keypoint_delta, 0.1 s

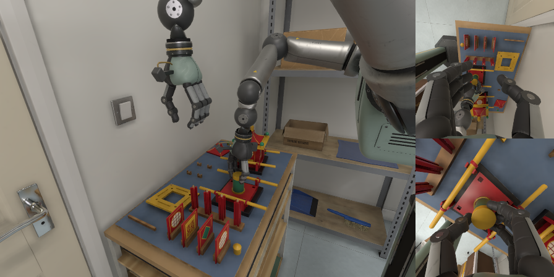R 96 445 691, -9 100 1, -24 -4 97, 38, tips 0 -30 145, 23 13 146, 0 25 146, -23 12 146. L -64 158 520, 0 100 0, -86 0 50, 45, tips 0 32 145, 23 -30 147, 0 -30 147, -23 -30 147. Base. Camera 556, -2 39 92, 100 5 0

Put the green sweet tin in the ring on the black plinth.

R500503500496499514503500485t500514497i500494498m500493498r500492497 L500500500496500502503500497t500499500i500500500m500500500r500500500 B500500500
